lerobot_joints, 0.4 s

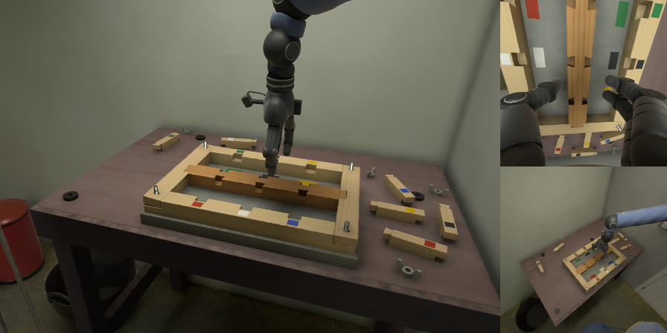R joints 82 68 -104 117 -68 -17 139, 618 -434 143, 11 0 -99, 99 -4 11, 73, tips 0 -49 177, 15 47 178, -15 47 178. Torso joints 912. Base. Camera -141 -558 499, 87 22 -45, 26 -97 3
{"j1.pos": 82.3, "j2.pos": 67.6, "j3.pos": -103.9, "j4.pos": 116.8, "j5.pos": -67.8, "j6.pos": -17.0, "j7.pos": 138.8, "grip.pos": 48, "thumb_x.pos": 0.0, "thumb_y.pos": -48.7, "thumb_z.pos": 176.5, "index_x.pos": 15.2, "index_y.pos": 46.9, "index_z.pos": 177.5, "middle_x.pos": -15.2, "middle_y.pos": 46.9, "middle_z.pos": 177.7, "t1.pos": 911.7, "forward.pos": 0.0, "left.pos": 0.0, "turn_left.pos": 0.0}

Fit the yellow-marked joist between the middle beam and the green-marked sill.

{"j1.pos": 83.2, "j2.pos": 72.4, "j3.pos": -103.4, "j4.pos": 108.8, "j5.pos": -68.6, "j6.pos": -11.0, "j7.pos": 128.0, "grip.pos": 33, "thumb_x.pos": 0.0, "thumb_y.pos": -37.4, "thumb_z.pos": 176.9, "index_x.pos": 15.2, "index_y.pos": 37.1, "index_z.pos": 178.1, "middle_x.pos": -15.2, "middle_y.pos": 37.1, "middle_z.pos": 178.3, "t1.pos": 912.6, "forward.pos": 0.0, "left.pos": 0.0, "turn_left.pos": 0.0}
